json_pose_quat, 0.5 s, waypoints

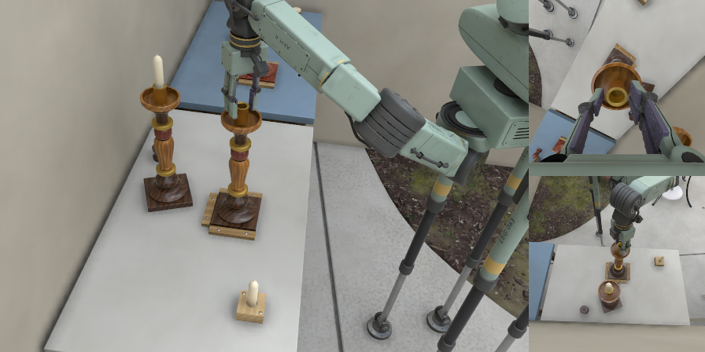R 704 -147 355, 0 0 -100, 96 29 0, 42. Camera 893 771 978, -20 -72 -66, -98 21 7
{"arm": {"position": [0.704, -0.147, 0.355], "rotation": [0.000, -0.596, -0.803, 0.000], "gripper": 0.042}}

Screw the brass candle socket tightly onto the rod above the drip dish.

{"arm": {"position": [0.704, -0.147, 0.354], "rotation": [0.000, -0.803, -0.596, -0.001], "gripper": 0.022}}
